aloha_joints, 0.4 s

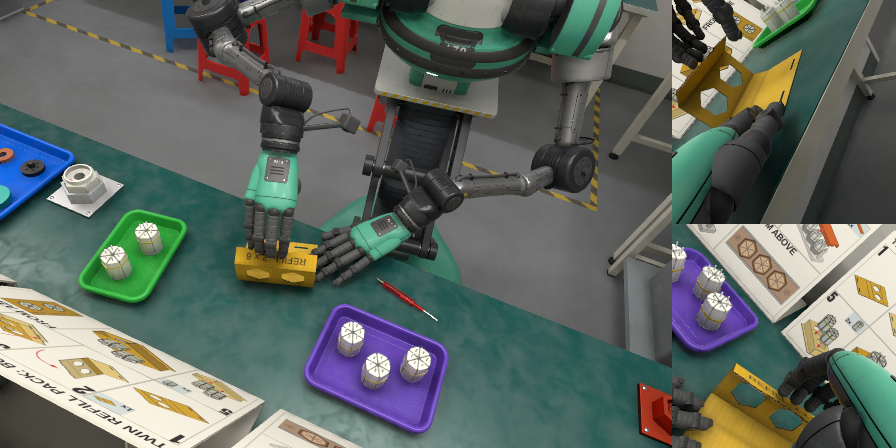R joints 48 61 -42 117 44 -66 40, 541 -225 893, 11 2 -99, 98 14 11, 60, tips 15 9 124, 21 84 125, 4 85 125, -12 85 122, -28 87 109. L joints 35 16 -53 99 29 -52 1, 471 -102 763, 14 -17 -97, -58 79 -22, 31, tips 55 -104 74, 27 -145 95, 4 -155 100, -18 -145 97, -39 -121 88. Torso joints 219. Base. Camera 994 -106 1470, -65 -5 -75, -20 97 11
[0.614, 0.281, -0.924, 1.735, 0.505, -0.914, 0.026, 0.33, 0.055, -0.104, 0.074, 0.027, -0.145, 0.095, 0.004, -0.155, 0.100, -0.018, -0.145, 0.097, -0.039, -0.121, 0.088, 0.830, 1.061, -0.732, 2.046, 0.766, -1.149, 0.696, 0.63, 0.015, 0.009, 0.124, 0.021, 0.084, 0.125, 0.004, 0.085, 0.125, -0.012, 0.085, 0.122, -0.028, 0.087, 0.109, 0.219, 0.000, 0.000, 0.000]

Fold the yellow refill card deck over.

[0.637, 0.259, -0.939, 1.687, 0.520, -0.966, 0.023, 0.18, 0.055, -0.104, 0.074, 0.027, -0.143, 0.097, 0.007, -0.146, 0.110, -0.018, -0.144, 0.098, -0.040, -0.123, 0.085, 0.837, 1.055, -0.734, 2.036, 0.774, -1.156, 0.686, 0.62, 0.014, 0.009, 0.124, 0.021, 0.084, 0.125, 0.004, 0.085, 0.125, -0.012, 0.084, 0.122, -0.028, 0.087, 0.109, 0.219, 0.000, 0.000, 0.000]
